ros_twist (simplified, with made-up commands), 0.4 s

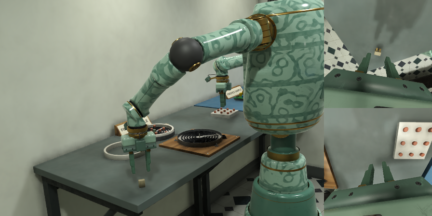R 387 -340 97, -1 1 -100, 15 -99 -1, 24. L 363 490 67, 1 0 -100, -71 -70 -1, 40. Base. Camera -312 1421 551, 51 -83 -23, -86 -51 -7

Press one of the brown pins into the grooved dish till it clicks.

right_twist: {linear: {x: 0.013, y: -0.169, z: -0.046}, angular: {x: -0.01, y: -0.01, z: -0.04}}
right_gripper: {position: 0.024}
left_twist: {linear: {x: 0.000, y: 0.000, z: 0.000}, angular: {x: 0.00, y: 0.00, z: 0.00}}
left_gripper: {position: 0.040}
cmd_vel: {linear: {x: 0.000, y: 0.000}, angular: {z: 0.000}}
